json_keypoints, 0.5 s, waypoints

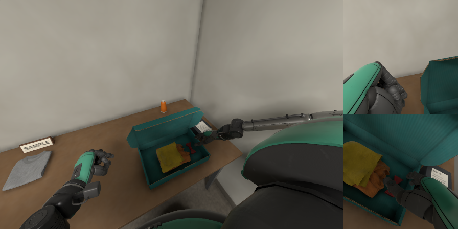R 310 -359 133, -19 20 -96, 98 0 -20, 45, tips 71 73 98, 26 133 108, 4 132 119, -15 116 118, -35 98 104. L 378 77 276, 43 -51 -74, -90 -13 -43, 0, tips 21 -44 80, 17 -48 124, 6 -44 74, -10 -40 66, -22 -39 60. Base. Head -26 41. Camera 78 -37 689, 67 -33 -66, -43 -90 0
{"right": {"points": [333.1, -383.1, 248.5, 278.1, -359.1, 139.7, 341.5, -359.1, 126.9], "thumb": [70.6, 72.9, 98.1], "index": [25.7, 132.5, 107.5], "middle": [3.9, 132.5, 119.2], "ring": [-15.2, 115.9, 118.5], "little": [-34.8, 97.8, 103.7]}, "left": {"points": [326.3, 138.4, 365.7, 368.6, 75.4, 272.2, 386.5, 77.9, 280.7], "thumb": [20.9, -44.0, 80.3], "index": [17.3, -47.6, 124.5], "middle": [5.9, -43.6, 74.2], "ring": [-9.9, -40.4, 66.2], "little": [-22.5, -39.1, 60.0]}, "base": [0.0, 0.0, 0.000], "head": [-0.449, 0.719]}

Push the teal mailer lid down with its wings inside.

{"right": {"points": [333.1, -383.1, 248.6, 299.1, -359.1, 135.5, 320.5, -359.1, 131.1], "thumb": [52.3, 79.8, 87.5], "index": [16.7, 85.1, 126.6], "middle": [3.7, 86.0, 119.3], "ring": [-14.5, 91.0, 115.6], "little": [-36.4, 97.0, 98.7]}, "left": {"points": [325.9, 138.2, 366.0, 368.2, 75.2, 272.5, 386.1, 77.7, 281.0], "thumb": [21.2, -44.0, 80.5], "index": [17.1, -48.2, 124.6], "middle": [5.9, -43.0, 74.9], "ring": [-9.8, -40.2, 66.4], "little": [-22.0, -38.8, 60.2]}, "base": [-0.1, -0.5, 0.000]}
